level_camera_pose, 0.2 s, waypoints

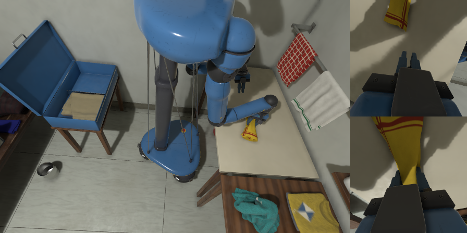R 600 906 628, 0 100 0, 97 0 -24, 39. L 542 830 843, 23 91 -35, -96 26 4, 14. Base. Camera 1215, 8 81 58, 99 -10 0
R650726407500600500597500476039 L635708461523591465404526504014 B500500500

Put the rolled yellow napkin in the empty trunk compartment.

R650726407500600500597500476034 L636708461
